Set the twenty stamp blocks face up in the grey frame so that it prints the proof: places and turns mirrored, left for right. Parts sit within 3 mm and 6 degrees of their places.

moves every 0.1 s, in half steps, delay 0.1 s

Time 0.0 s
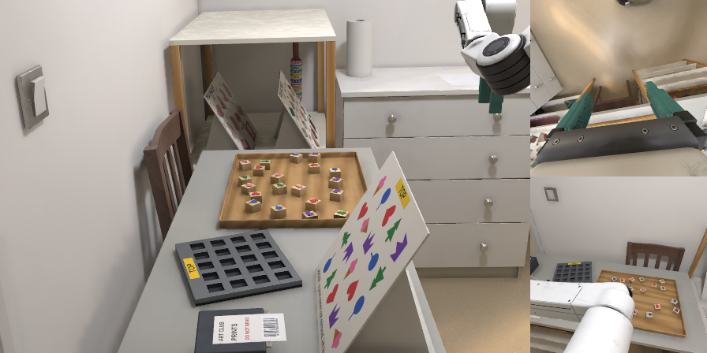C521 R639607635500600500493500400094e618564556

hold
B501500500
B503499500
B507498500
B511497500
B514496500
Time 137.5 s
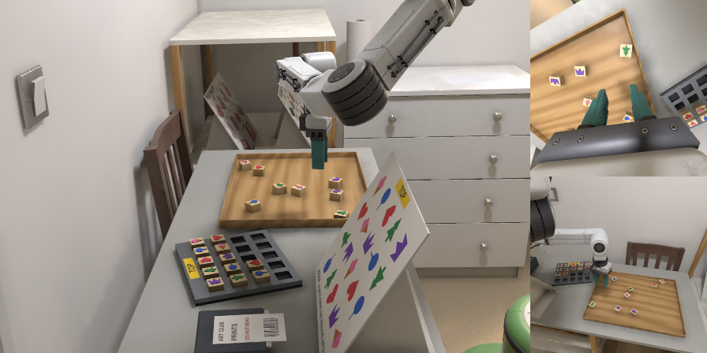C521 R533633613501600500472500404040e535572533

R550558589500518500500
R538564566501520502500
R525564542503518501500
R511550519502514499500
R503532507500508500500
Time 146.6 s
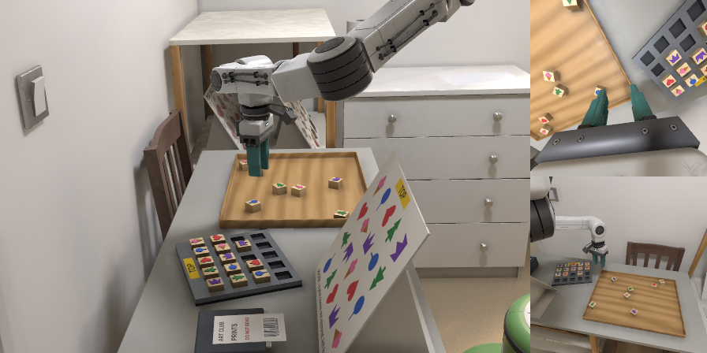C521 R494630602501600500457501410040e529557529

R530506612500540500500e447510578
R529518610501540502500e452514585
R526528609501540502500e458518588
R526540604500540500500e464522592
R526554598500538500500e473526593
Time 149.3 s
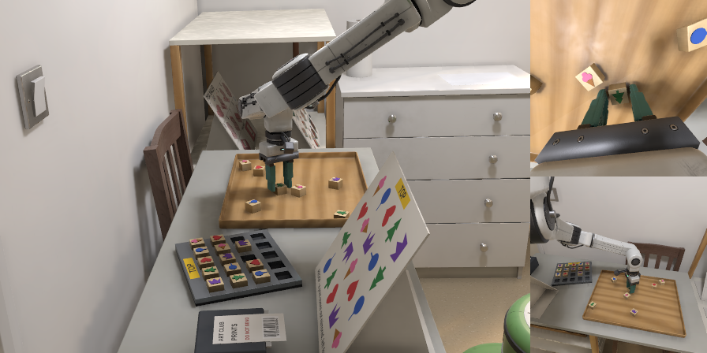C521 R506662645500600500411500455040e517572569

R500498500500500500460
hold
hold
hold
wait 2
R500496500
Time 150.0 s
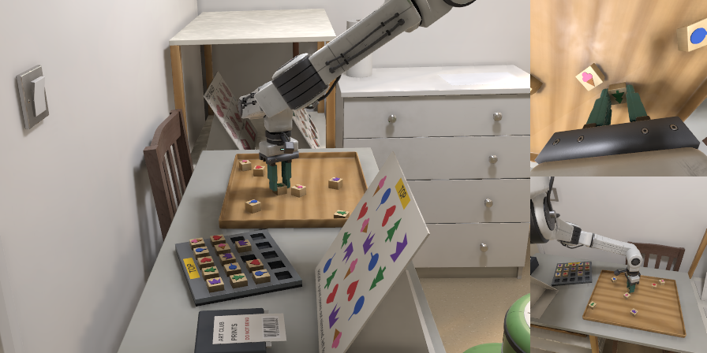C521 R506661645500600500411500455029e517572569

R500478500
R499456498
R499434492502502499500
R496420480505506498500
R483412453505506498500e492450433
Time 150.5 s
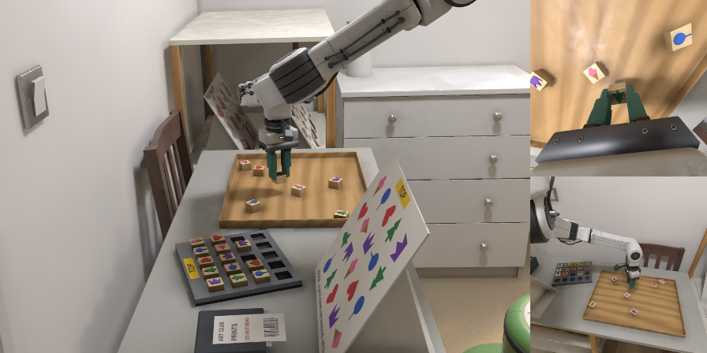C521 R505648643500600502410501457029e515566564

R474416426505506496500e502446416
R469430404505506496500e516452403
R467446395505504496500e530460399
R463464387505504498500e541468403
R461478386505506498500e547474409
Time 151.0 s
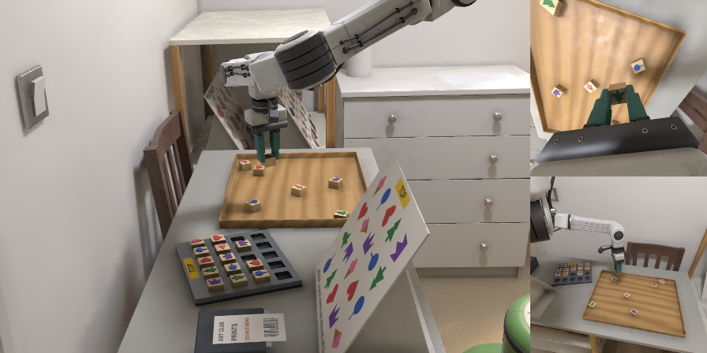C521 R496631619503600507408506461029e520554538

R462492384505506498500e550482421
R461504382504506498500e553490431
R460520384504504498500e551498442
R462536388505504498500
R464552393505506498500
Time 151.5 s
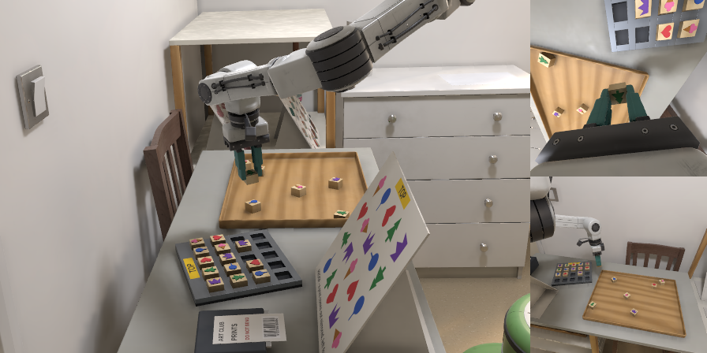C521 R486634588506599511406510466029e534553521

R469564404504506498500
R477568429504506498500
R484564454504506500500e512534508
R492548477504504500500e506524508
R499532492504504500500e501518508
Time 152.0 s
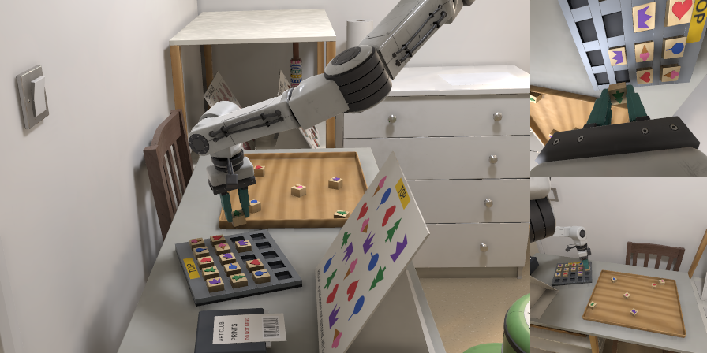C521 R480651571509598516405513471029e540561520

R500516500
hold
hold
hold
hold
R501510497502500499500
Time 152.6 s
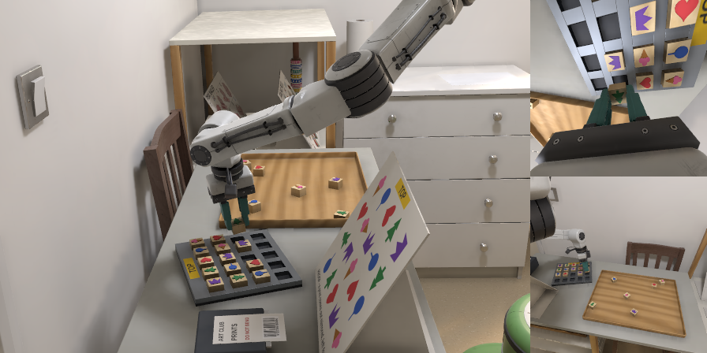C521 R480653571509598517405513473029e540563521

R502520495
R500522496
R499516498
R499510498
R498504496
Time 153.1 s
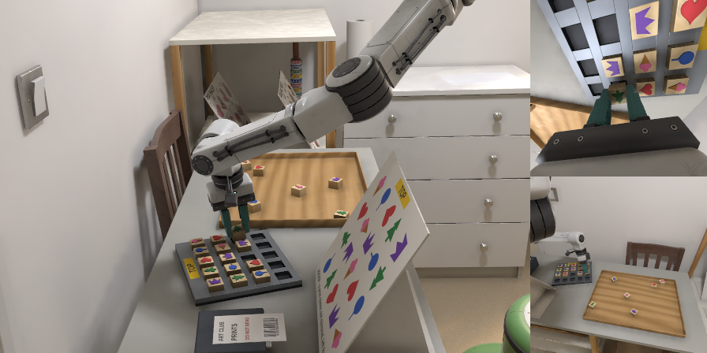C521 R480657570509598518405514473029e540566522

R498502495498500501500
R498502496495500502500
R499502498488500507500
R500504500483500510500
R501508502481500511500
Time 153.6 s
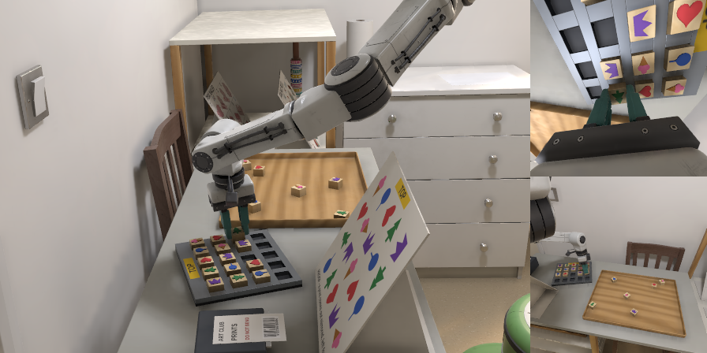C521 R480658570504599510404507472029e539564522

R503508503483500510500
R503510503489500505500
R503512503
R503512501
R503512501500502500500
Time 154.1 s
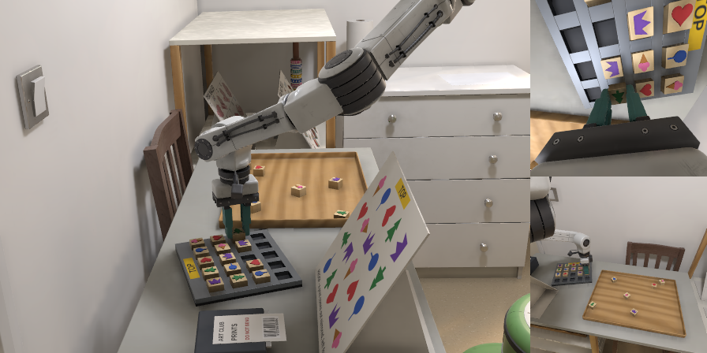C521 R480659570500600501404500471029e537562523

hold
hold
R502492499
R502474499504500498500e501484488
R500464500517500490500e511490484
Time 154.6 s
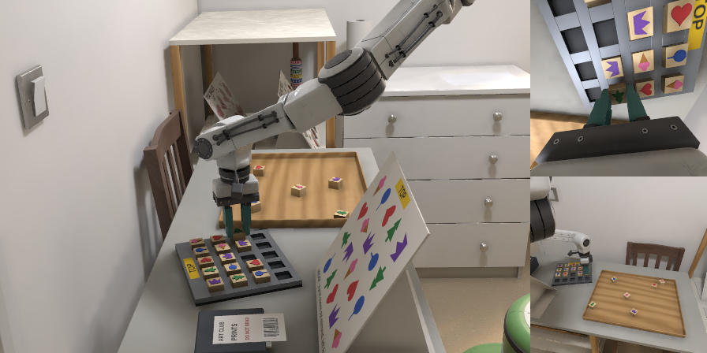C521 R480656570500600501404500472029e537561522

R500470500530500484500e520506487
R500480500527500486500
R501488502514500492500
hold
hold
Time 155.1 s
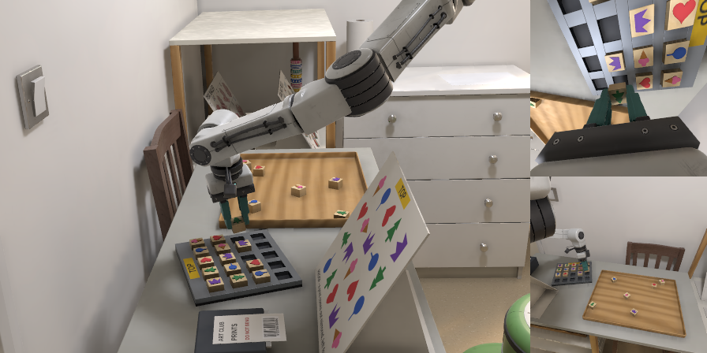C521 R480652570509598518405514473029e540562521

hold
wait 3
R503518501501500502500
R503534501501498502500
R501532502
R500518500
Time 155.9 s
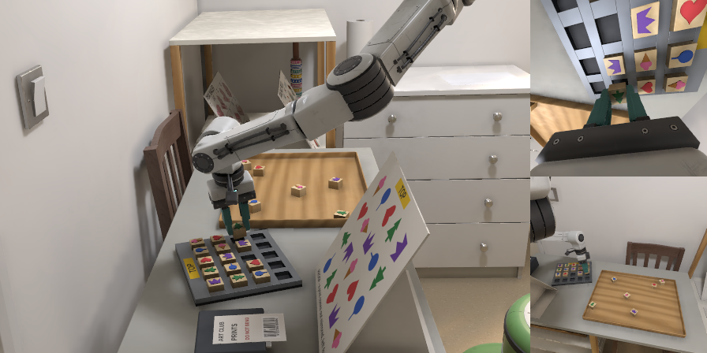C521 R480657570509598518405514472029e540565522

R499510498
R498504496
R498502495496500502500
R498502495493500503500
R499504498488500507500
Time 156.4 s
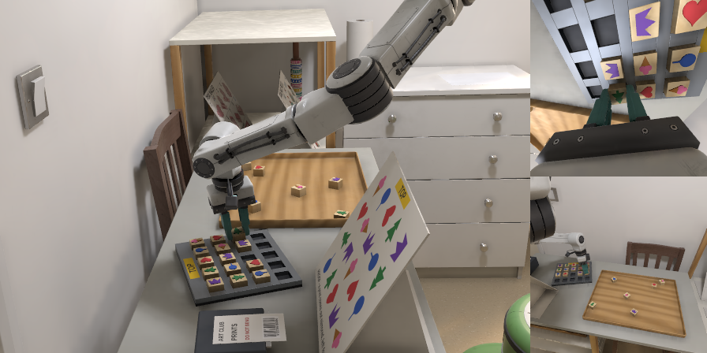C521 R480659570507598516405512472029e540566523

R500506500483500510500
R503506501481500511500
R503506501482500508500
R503508501489500505500
R503508501
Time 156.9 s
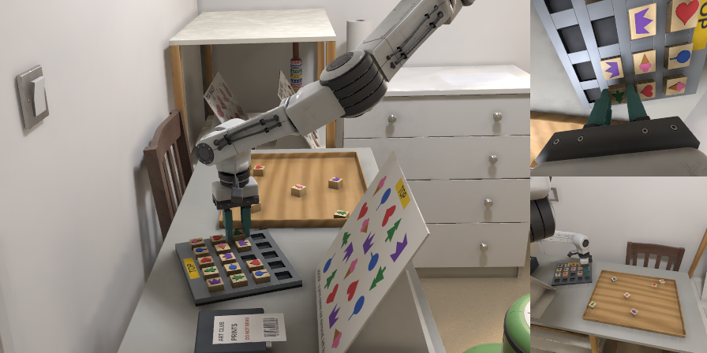C521 R480660570499600502404500472029e537563523

hold
R502502499
hold
hold
R500500500500500500511
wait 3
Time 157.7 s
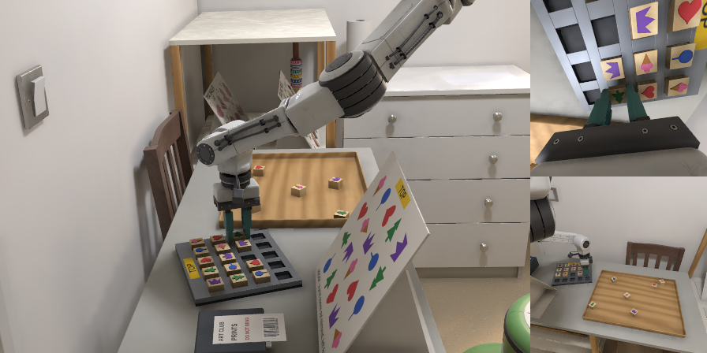C521 R480661570499600502404500472037e538563523

R501496502
R501478502500494500500e495482493
R502456504500488500500
R508436514499486498500
R517424528499484498500
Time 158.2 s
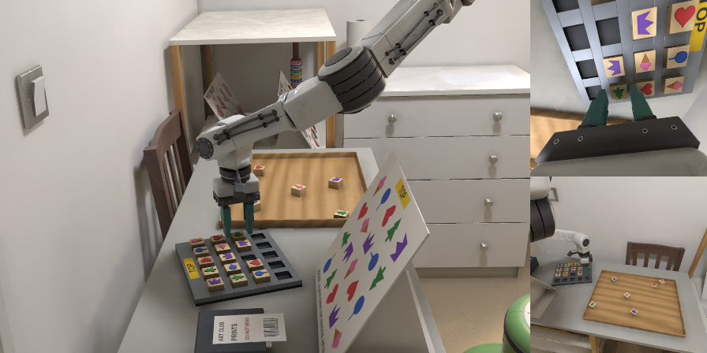C521 R481655571499600502406500466040e537558521

R528418553500484500500
R539424574500484500500e479466503
R548436590499484498500
R552450597499484498500
R555464605500484500500
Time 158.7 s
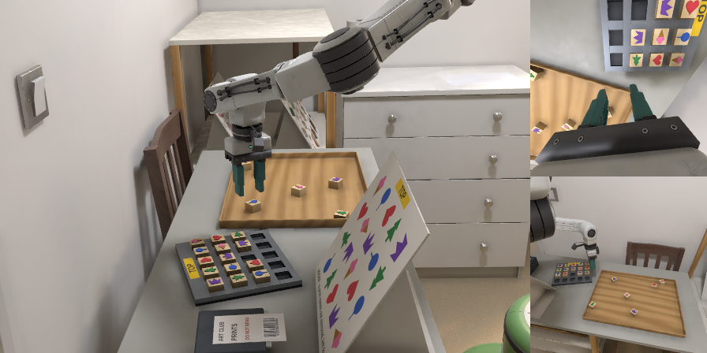C521 R490636589499600501412500453040e532552523

R556476607500484500500e459512551
R557490608499482498500e456520563
R556504607499482498500e459530571
R556518607500484500500e465540579
R557530604500484500500e474550584
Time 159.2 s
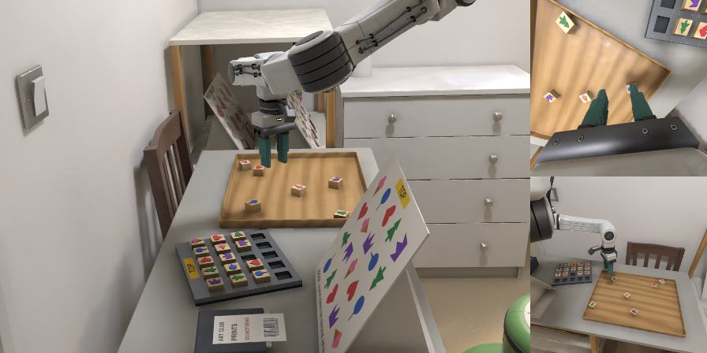C521 R505633617500600500420500439040e521558540

R553546599502484499500e481554587
R548558588500484500500
R536564567500484500500
R524562544500484500500
R512548521500486500500
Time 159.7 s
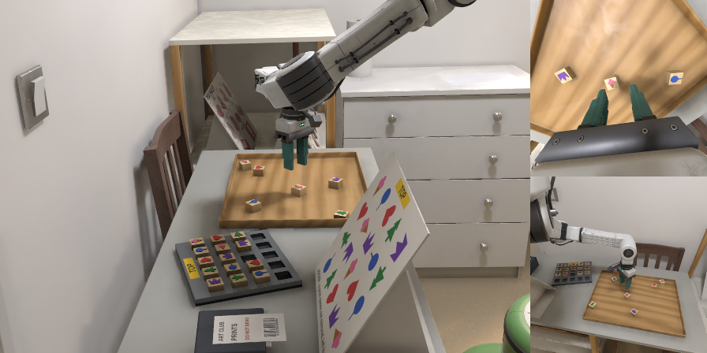C521 R517647639500600500430500428040e520572559

R506532508500492500500
R501516502
R500504500502498499500
hold
hold
